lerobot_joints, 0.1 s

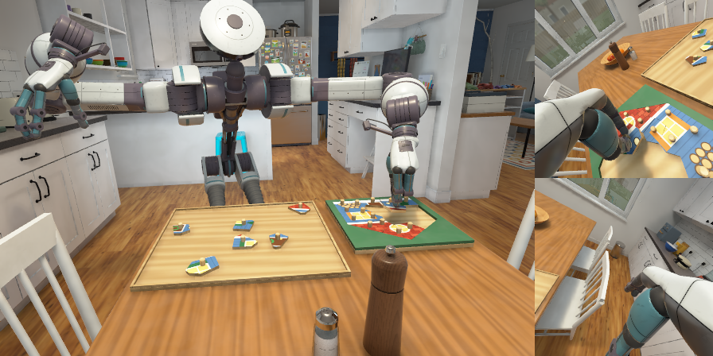R joints 118 100 -57 130 -105 93 -119, 518 -537 312, 0 0 -100, 82 -57 0, 119, tips 21 -14 152, 30 130 154, 6 130 155. L joints 127 64 -98 105 78 -48 19, 780 296 80, -1 0 -100, -89 46 1, 0, tips 21 -44 153, 25 -71 155, 9 -54 84. Torso joints 296. Base. Camera 1424 -269 407, -91 28 -31, 30 95 -4
{"right_j1.pos": 118.2, "right_j2.pos": 99.7, "right_j3.pos": -56.6, "right_j4.pos": 129.6, "right_j5.pos": -105.4, "right_j6.pos": 92.6, "right_j7.pos": -118.6, "right_grip.pos": 100, "right_thumb_x.pos": 21.3, "right_thumb_y.pos": -13.6, "right_thumb_z.pos": 151.9, "right_index_x.pos": 29.9, "right_index_y.pos": 129.6, "right_index_z.pos": 153.6, "right_middle_x.pos": 5.8, "right_middle_y.pos": 130.3, "right_middle_z.pos": 154.5, "left_j1.pos": 126.5, "left_j2.pos": 64.4, "left_j3.pos": -97.6, "left_j4.pos": 105.3, "left_j5.pos": 78.0, "left_j6.pos": -48.4, "left_j7.pos": 18.5, "left_grip.pos": 0, "left_thumb_x.pos": 20.9, "left_thumb_y.pos": -43.6, "left_thumb_z.pos": 152.8, "left_index_x.pos": 24.7, "left_index_y.pos": -70.8, "left_index_z.pos": 154.8, "left_middle_x.pos": 8.9, "left_middle_y.pos": -54.1, "left_middle_z.pos": 84.4, "t1.pos": 296.5, "forward.pos": 0.0, "left.pos": 0.0, "turn_left.pos": 0.0}

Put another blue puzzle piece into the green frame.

{"right_j1.pos": 118.2, "right_j2.pos": 99.8, "right_j3.pos": -56.6, "right_j4.pos": 129.6, "right_j5.pos": -105.4, "right_j6.pos": 92.7, "right_j7.pos": -118.6, "right_grip.pos": 100, "right_thumb_x.pos": 21.2, "right_thumb_y.pos": -13.5, "right_thumb_z.pos": 151.9, "right_index_x.pos": 30.0, "right_index_y.pos": 129.5, "right_index_z.pos": 153.6, "right_middle_x.pos": 5.7, "right_middle_y.pos": 130.2, "right_middle_z.pos": 154.5, "left_j1.pos": 125.4, "left_j2.pos": 64.1, "left_j3.pos": -98.5, "left_j4.pos": 104.7, "left_j5.pos": 76.4, "left_j6.pos": -46.7, "left_j7.pos": 19.4, "left_grip.pos": 0, "left_thumb_x.pos": 23.1, "left_thumb_y.pos": -52.8, "left_thumb_z.pos": 149.7, "left_index_x.pos": 26.0, "left_index_y.pos": -61.7, "left_index_z.pos": 151.7, "left_middle_x.pos": 8.9, "left_middle_y.pos": -53.9, "left_middle_z.pos": 81.3, "t1.pos": 296.3, "forward.pos": 0.2, "left.pos": 0.1, "turn_left.pos": 0.0}
